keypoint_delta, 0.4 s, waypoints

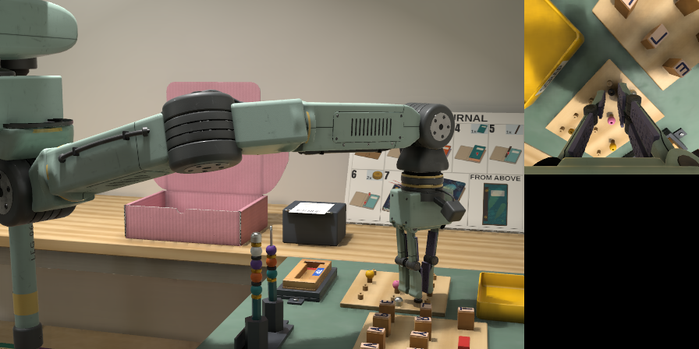R 244 329 1098, 0 100 0, -89 0 -46, 20. Camera 369, 0 14 99, 100 0 0

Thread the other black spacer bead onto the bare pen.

R500516500
